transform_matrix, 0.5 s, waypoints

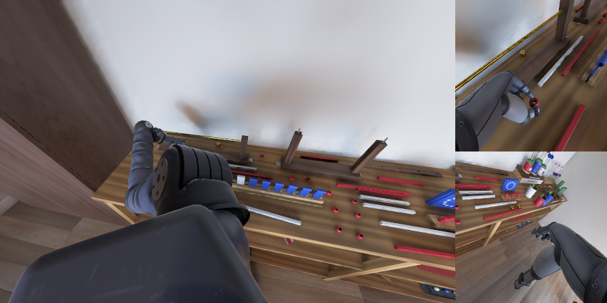R 510 -201 1177, 0 0 -100, 100 0 0, 96, tips 15 -12 123, 21 106 124, 4 106 125, -13 107 122, -28 104 102. L 43 644 908, 13 -44 -89, -87 -49 11, 8, tips 15 -30 124, 16 -62 125, 6 -44 64, -10 -41 57, -22 -41 52. Base. Head 70 46. Camera 78 76 1487, 24 65 -72, 94 -34 0
right matrix: 0.000 1.000 0.000 0.510 1.000 0.000 0.000 -0.201 0.000 0.000 -1.000 1.177; gripper: 0.096; thumb: 0.015 -0.012 0.123; index: 0.021 0.106 0.124; middle: 0.004 0.106 0.125; ring: -0.013 0.107 0.122; little: -0.028 0.104 0.102
left matrix: 0.480 -0.867 0.134 0.043 -0.754 -0.486 -0.443 0.644 0.449 0.112 -0.887 0.908; gripper: 0.008; thumb: 0.015 -0.030 0.124; index: 0.016 -0.062 0.125; middle: 0.006 -0.044 0.064; ring: -0.010 -0.041 0.057; little: -0.022 -0.041 0.052
base: 0.000 0.000 0.000
head: 1.222 0.801

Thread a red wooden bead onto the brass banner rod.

left matrix: 0.564 -0.750 -0.345 -0.022 -0.825 -0.505 -0.253 0.714 0.016 0.428 -0.904 0.994; gripper: 0.000; thumb: 0.017 -0.046 0.119; index: 0.018 -0.046 0.119; middle: 0.006 -0.045 0.062; ring: -0.011 -0.042 0.056; little: -0.021 -0.041 0.051
head: 1.220 0.800
